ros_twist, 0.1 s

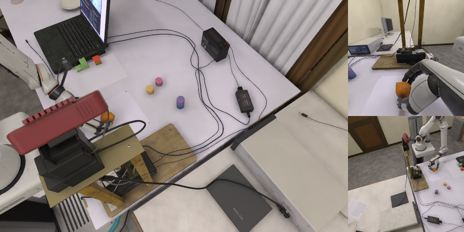R 425 69 54, 59 -16 -79, -26 -97 0, 51, tips 22 31 177, 33 103 178, 9 103 178, -15 61 79, -31 59 72. Camera 441 -442 860, 26 39 -89, 83 -55 0

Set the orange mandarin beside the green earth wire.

twist: {linear: {x: -0.003, y: 0.009, z: -0.043}, angular: {x: 0.00, y: 0.00, z: 0.00}}
gripper: {position: 0.036}
thumb: {thumb_x: 0.000, thumb_y: 0.000, thumb_z: 0.000}
index: {index_x: 0.000, index_y: 0.000, index_z: 0.000}
middle: {middle_x: 0.000, middle_y: 0.000, middle_z: 0.000}
ring: {ring_x: 0.000, ring_y: 0.000, ring_z: 0.000}
little: {little_x: 0.000, little_y: 0.000, little_z: 0.000}
